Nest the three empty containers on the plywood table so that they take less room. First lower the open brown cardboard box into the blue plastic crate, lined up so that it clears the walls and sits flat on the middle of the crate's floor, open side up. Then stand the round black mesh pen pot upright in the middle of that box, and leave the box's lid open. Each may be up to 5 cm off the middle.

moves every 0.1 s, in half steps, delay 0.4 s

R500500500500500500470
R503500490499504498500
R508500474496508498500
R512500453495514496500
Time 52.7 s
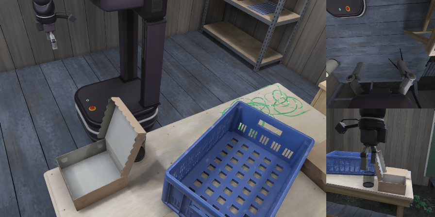C542 R401639485500600500551500414070e406590511

R517500437494520495500
R521498420491526495500
R527498411489530493500
R529498407490532490500
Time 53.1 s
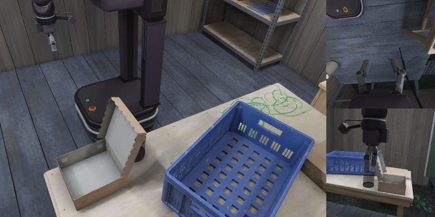C542 R403639480502600497545497411040e407590506

R526496406490532490500
R526496409489532489500
R528496410490532487500
R528496410492530486500
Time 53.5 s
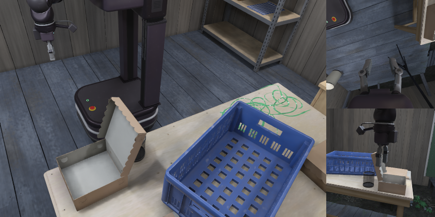C542 R408639461506599490524489404040e409590491

R526494409492530486500
R525494412492532486500
R525494415493532485500
R528494415495530484500
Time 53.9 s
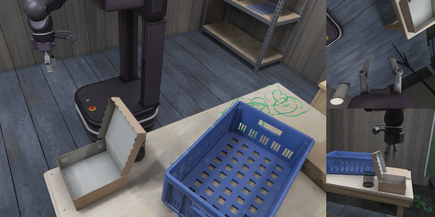C542 R414638440511598481499481402040e412590475

R525494415495530484500
R525492415495530484500
R526492416495530484500
R526492416495530484500
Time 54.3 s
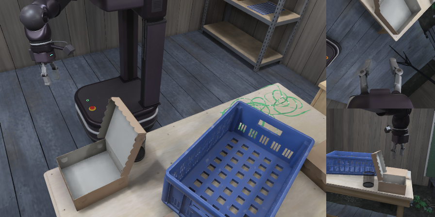C542 R421636418517595472470478407040e415590459

R525490418497530482500
R524490420498530481500
R524490420497530480500
R523490419497528480500
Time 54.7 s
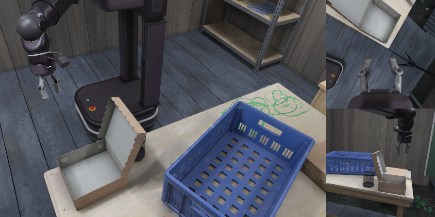C542 R426635402521592466450480416040e418590444

R523490419498528481500
R521492426498526481500
R520492434499524483500
R517492447499520486500
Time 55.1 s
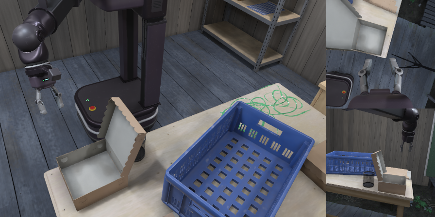C542 R431633384526588459430488430040e420590429

R513492462500514490500
R506494478498508494500
hold
hold
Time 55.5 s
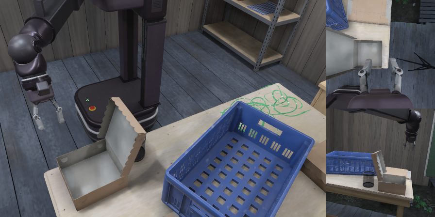C542 R435631368529584454416499445040e423590417

hold
R500500500
R500504500
R500512500e500512500
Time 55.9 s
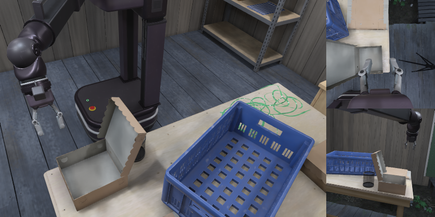C542 R436631366529583452415500447040e423590415

R500522500e499522498
R500534500e499532498
R500544500e500540497
R500552500e502544496
R500558500e502544493
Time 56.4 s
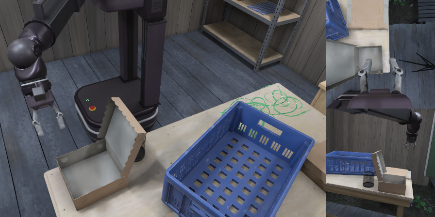C542 R436632366529583452415500447040e423593415

R500556500e502544493
R500552500e500542497
R500554500e500542497
R500554500e500544497
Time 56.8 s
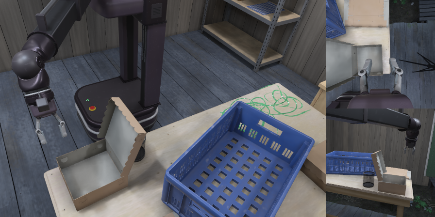C542 R436642366529583453415500447040e423602415

R499552498e499542498
R497552500e499542498
R498552501e499542498
R500552500e502544499
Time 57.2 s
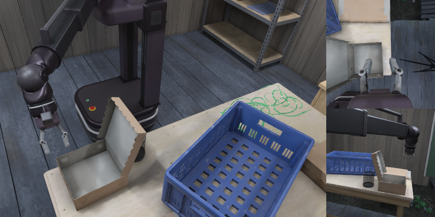C542 R436652366529584454415500447040e424612415

R500554500e500542497
R500552500e502544499
R500554500e500544497
R500552500e500544500
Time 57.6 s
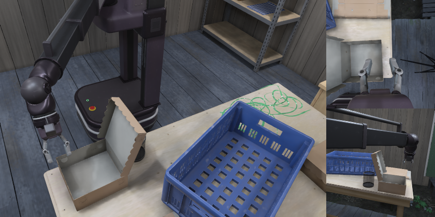C542 R436662366529584454415500447040e423622415

R500544500e498544501
R500532500e498536504
R500518500e498520501
hold
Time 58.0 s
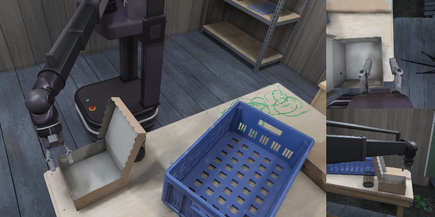C542 R436673366529584454415500447040e423632415

hold
hold
R498508501e500508500
R498526501e500524500
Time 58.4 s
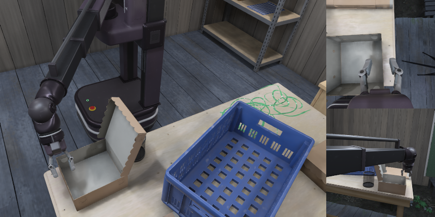C542 R436678366529583452415500447040e423638415

R500542500e500540497
R502548499e500544497
R500544500e500544497
R500534500e500534500
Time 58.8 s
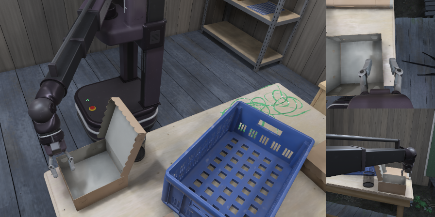C542 R436679366529583452415500447040e423640415

R500518500e499518498
hold
hold
hold
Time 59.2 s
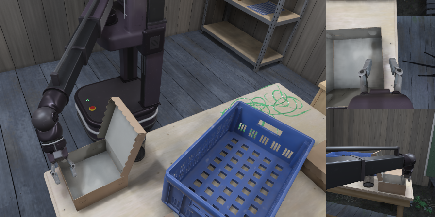C542 R436689366529583452415500447040e423649415

hold
R496500498502500499488
R492500496502500499460
hold
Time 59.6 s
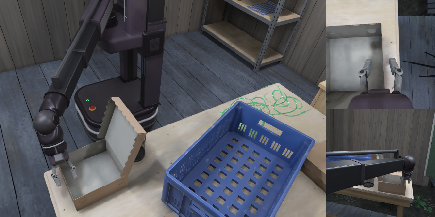C542 R436690366530583452415500447040e423650415

R499500498
hold
hold
hold
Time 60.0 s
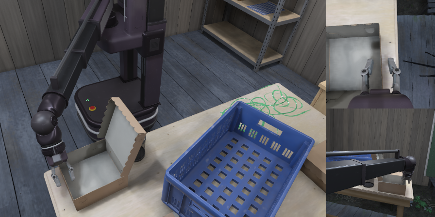C542 R435690366530583453415501447021e422650414

hold
hold
R500498500
R500490500e500490500
R500478500e500478500
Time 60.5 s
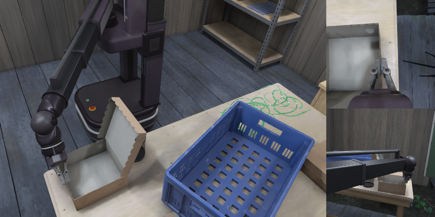C542 R435690366530583453415500447000e422650414

R498466501e500466500
R498456501e498460501
R500446500e497456502
R500442500e498456504
R500444500e497458502
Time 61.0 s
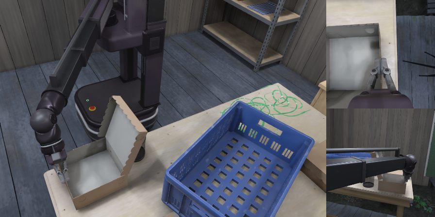C542 R435686366530583453415500447000e422646414

R500448500e500458500
R500450500e502456499
R500446500e500458500
R500446500e498458501
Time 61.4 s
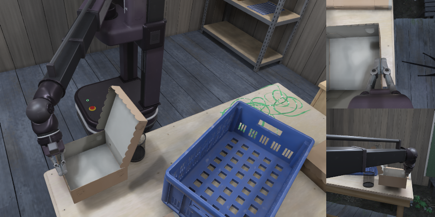C542 R435675366531582451415500447000e422635415

R500448500e500458500
R500448500e500458500
R500448500e500456500
R500448500e500458500
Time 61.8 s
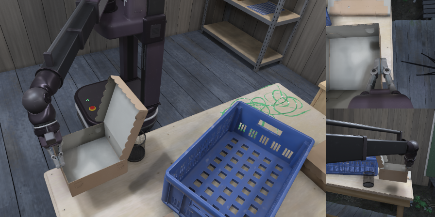C542 R435665366531582451415500447000e422625415

R500446500e500456500
R500448500e498456501
R500448500e500456500
R500452500e499458498
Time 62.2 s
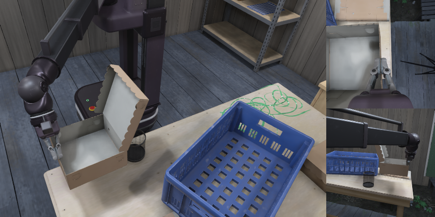C542 R435656366530582452415500447000e422615415

R500458500504500502500e502458496
R500470500e502468496
R500484500e500484497
hold
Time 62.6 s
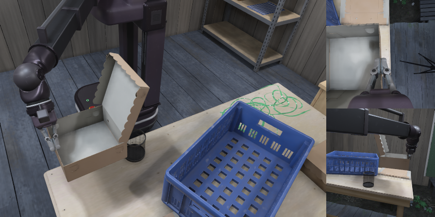C542 R435644366530582452415500447000e422605415

hold
hold
R498500501
hold
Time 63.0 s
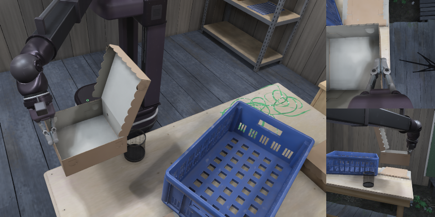C542 R435641366530583453415500447000e422601414

R508500501
R524500499500498500500
R546500497500496500500
R566500497500494500500
R582500497500494500500
R594500498500494497500
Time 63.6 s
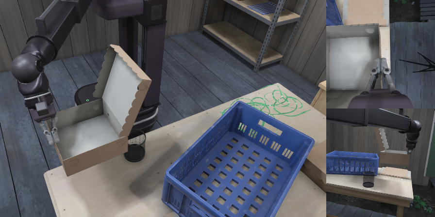C542 R437642366530583453416500446000e424601414

R603500496500492497500
R603498496500492500500
R603498496500492500500
R602498497500492500500
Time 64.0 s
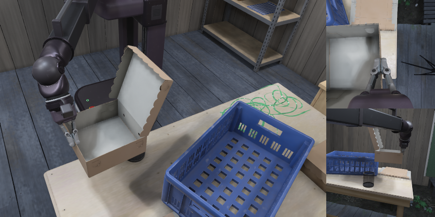C542 R455642365532583455418500443000e439601413

R602500497499492498500
R602500497500492497500
R603500496502492499500
R602498494500494500500
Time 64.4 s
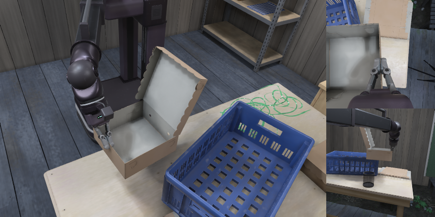C542 R478641364534583457422500438000e459601411

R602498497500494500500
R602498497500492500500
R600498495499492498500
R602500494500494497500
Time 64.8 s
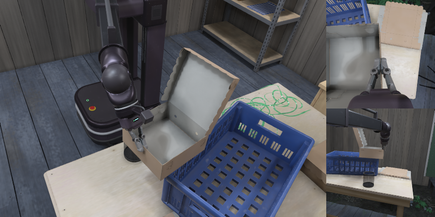C542 R501642363537583458425500434000e478601408

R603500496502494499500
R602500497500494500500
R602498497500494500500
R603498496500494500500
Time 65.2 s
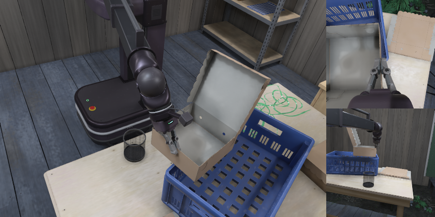C542 R524641362539583460429500430000e498601406

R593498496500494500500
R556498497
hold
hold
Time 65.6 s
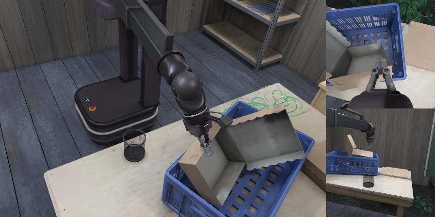C542 R546642361541583462432500427000e518601404

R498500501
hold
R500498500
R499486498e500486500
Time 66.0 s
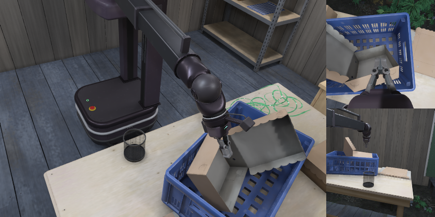C542 R553641360541583463433500426000e524601403

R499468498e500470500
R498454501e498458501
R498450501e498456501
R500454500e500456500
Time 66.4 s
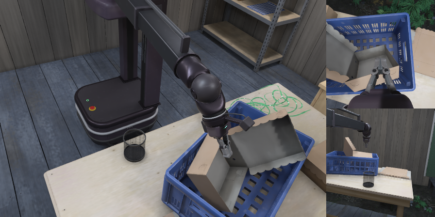C542 R554641360542583463433500426000e524600403

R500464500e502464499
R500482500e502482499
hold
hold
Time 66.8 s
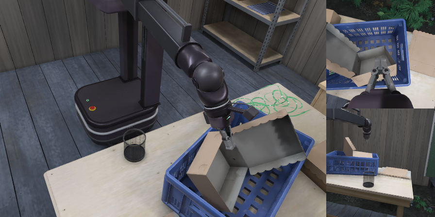C542 R553631360542583463433500426000e524590403

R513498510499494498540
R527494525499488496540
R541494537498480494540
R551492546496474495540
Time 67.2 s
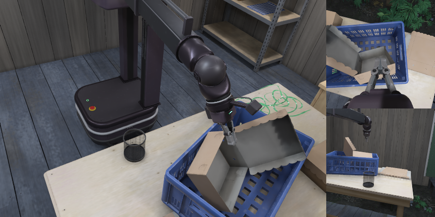C542 R554628360542583463433500426000e524588403

R559490556494468495538
R562490561491466495500
R561492559489464496500
R556494555488466497500
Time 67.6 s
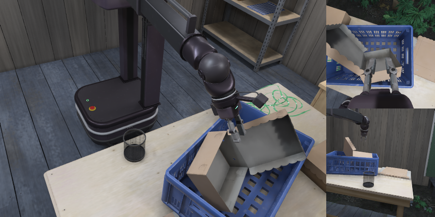C542 R562627368549581468444501417035e528588407

R546494550486470501500
R538496542487474503500
R525496529488480501500
R518500519491486502500
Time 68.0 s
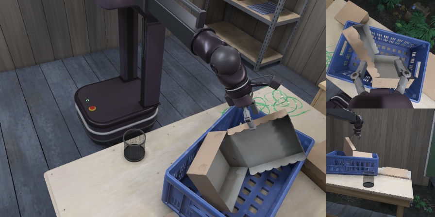C542 R577625382559577476470493405060e536588416

R510500510496492501500
R502500503
hold
hold
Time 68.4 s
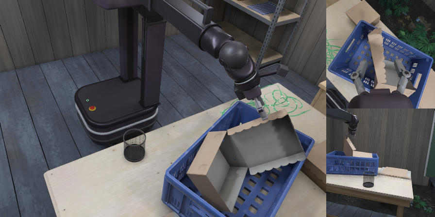C542 R582625388561576478483485403060e541588422

R503506500501500504500
R507512499502502509500
R512516499504502515500
R512520499505502519500
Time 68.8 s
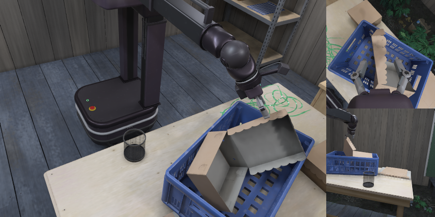C542 R582625388561576478484485402060e541588422

R513522497504504525500
R515522496504504528500
R514518495502506526500
R508514494502506522500
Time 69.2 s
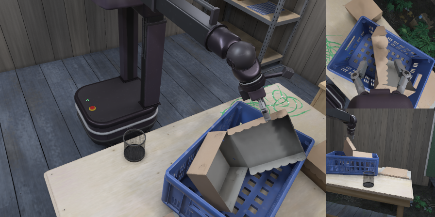C542 R585629388550584480485486402060e547588421

R505510496501504517500
R505506496500504513500
R503504498501502507500
hold
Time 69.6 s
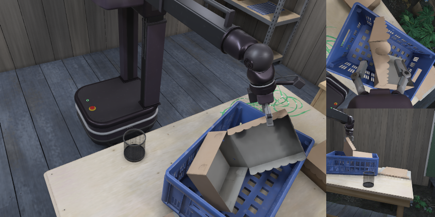C542 R587632387535591480484485403060e557588419

hold
R498498501500500500460
R498500501500500500460
R500500500500500500460
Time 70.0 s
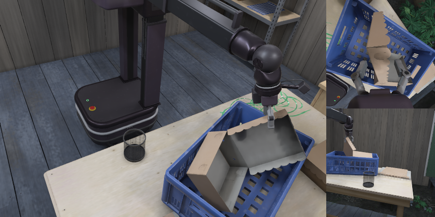C542 R588633387529594480483484403060e561588419

R499500498500500500460
R500498500500500500460
R500498500500500500490
R500500500500500500490
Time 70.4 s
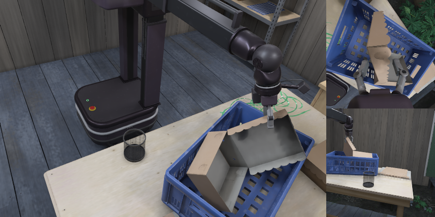C542 R588633387529594480483484403035e561588419

R499500498500500500490
hold
hold
hold
hold
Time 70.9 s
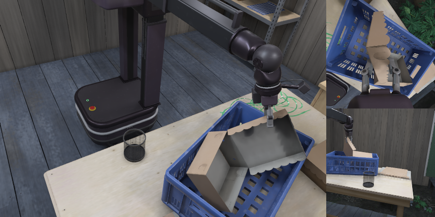C542 R588633387529594480483484403032e561588419

hold
R502498506498500497500
R506494511495500491500
R508490517493500488500
R508486519492500483500
R507482522490502480500
R503480523487504480500
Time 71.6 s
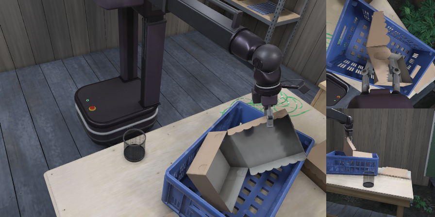C542 R588633387531593479483483403032e560588420

R501476524486504478500
R501474524486504478500
R499476521488504481500
R499478518489504483500
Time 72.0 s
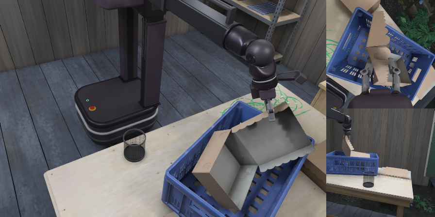C542 R590630392542586472480479404032e556588429

R498482514492504486500
R497488510494504492500
R498494504496502495500
R498498501
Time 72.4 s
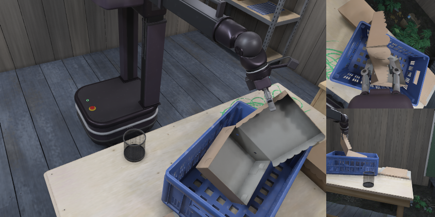C542 R590625397553576463473473407032e550588438

hold
hold
hold
R500510500e500510500
